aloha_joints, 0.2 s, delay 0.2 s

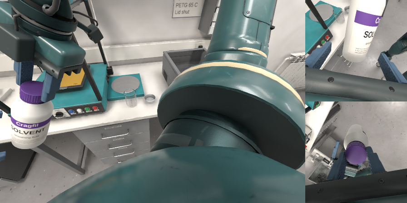R joints -12 138 44 130 -48 41 137, 362 -91 1270, 39 45 -80, -86 -14 -49, 42. L joints 55 20 -29 101 -87 97 -52, 431 19 1181, -14 -77 -63, -90 36 -24, 100. Torso joints 486. Camera 73 -67 1415, 38 -58 -72, -84 -55 0
[0.955, 0.353, -0.503, 1.771, -1.510, 1.694, -0.910, 0.91, -0.205, 2.403, 0.761, 2.272, -0.832, 0.710, 2.399, 0.38, 0.486]

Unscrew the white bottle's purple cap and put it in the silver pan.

[0.874, 0.277, -0.586, 1.792, -1.635, 1.611, -0.915, 0.91, -0.205, 2.403, 0.760, 2.273, -0.834, 0.707, 2.401, 0.29, 0.487]
